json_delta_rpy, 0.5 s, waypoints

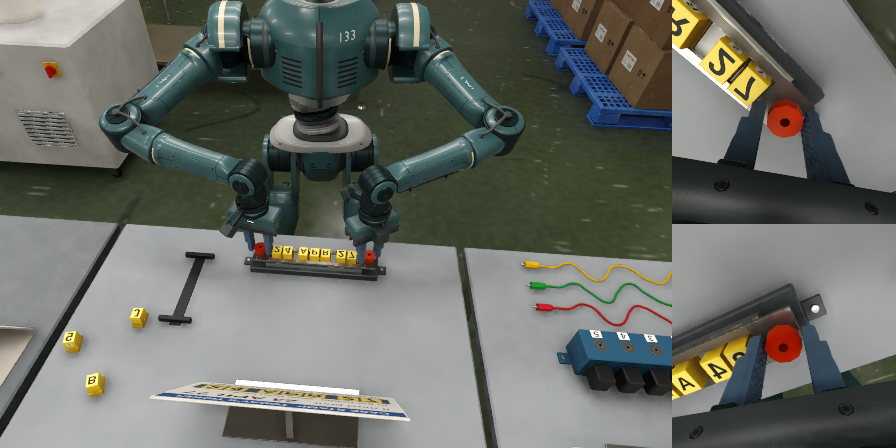R 413 -139 58, -1 1 -100, -30 -96 -1, 33. L 439 113 59, 0 -1 -100, -44 90 -1, 33. Base. Camera 1100 9 822, -71 3 -71, 2 100 2

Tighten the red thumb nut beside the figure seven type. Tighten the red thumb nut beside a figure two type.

{"right": {"position": {"x": 1.2, "y": 0.5, "z": -0.3}, "rotation": {"roll": 0.2, "pitch": -0.6, "yaw": 62.9}}, "left": {"position": {"x": -0.7, "y": 0.0, "z": -0.4}, "rotation": {"roll": -0.1, "pitch": 0.5, "yaw": 62.9}}, "base": {"forward": -0.2, "left": -0.1, "turn_left": 0.0}}
